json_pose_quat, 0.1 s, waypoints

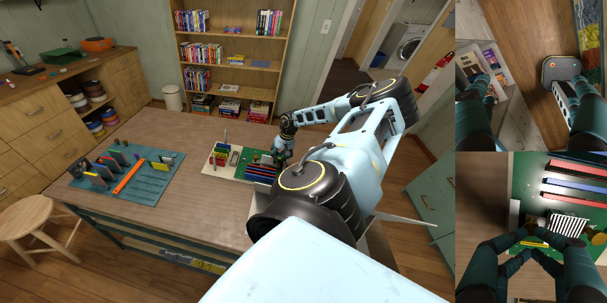R 226 -671 78, 4 -8 -100, 87 49 0, 7, tips 17 -12 130, 19 11 130, -19 6 129, -19 -5 130. L 300 357 231, 0 0 -100, 0 -100 0, 112, tips 19 66 131, 19 -66 131, -19 -66 131, -19 66 131. Base. Head -55 44. Camera 99 -67 659, 41 -59 -70, -82 -57 0
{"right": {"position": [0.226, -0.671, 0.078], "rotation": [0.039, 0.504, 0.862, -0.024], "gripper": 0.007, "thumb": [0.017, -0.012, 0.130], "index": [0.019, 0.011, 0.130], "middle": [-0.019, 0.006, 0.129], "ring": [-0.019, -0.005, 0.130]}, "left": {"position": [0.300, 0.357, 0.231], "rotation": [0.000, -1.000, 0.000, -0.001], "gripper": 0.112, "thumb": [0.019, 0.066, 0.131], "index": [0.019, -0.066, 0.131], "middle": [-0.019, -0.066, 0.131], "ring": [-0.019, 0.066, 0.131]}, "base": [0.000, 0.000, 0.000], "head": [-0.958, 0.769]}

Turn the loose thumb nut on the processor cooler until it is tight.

{"right": {"position": [0.224, -0.669, 0.075], "rotation": [0.036, 0.503, 0.863, -0.025], "gripper": 0.027, "thumb": [0.018, -0.021, 0.131], "index": [0.019, 0.022, 0.131], "middle": [-0.019, 0.019, 0.131], "ring": [-0.019, -0.019, 0.131]}, "left": {"position": [0.299, 0.357, 0.231], "rotation": [0.001, -1.000, 0.000, 0.001]}, "head": [-0.952, 0.768]}
